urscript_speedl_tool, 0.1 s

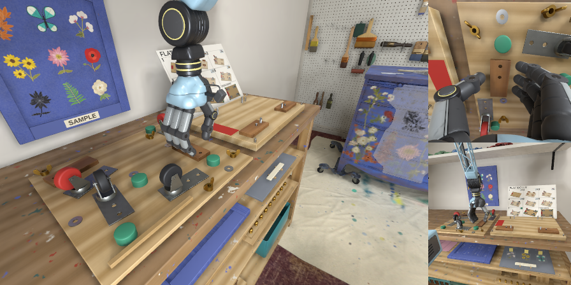R -64 262 498, -1 100 1, -66 0 -75, 60, tips 0 -42 176, 30 41 178, 0 40 178, -30 41 178. Base. Camera 321, -2 48 88, 100 4 0

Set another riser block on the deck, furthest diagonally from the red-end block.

speedl(in_tool([0.000, 0.000, 0.028, -0.01, 0.07, -0.01]), a=5)
rq_move(155)
set_thumb([0.000, 0.000, 0.000])
set_index([0.000, 0.000, 0.000])
set_middle([0.000, 0.000, 0.000])
set_ring([0.000, 0.000, 0.000])
set_base([0.000, 0.000, 0.00])
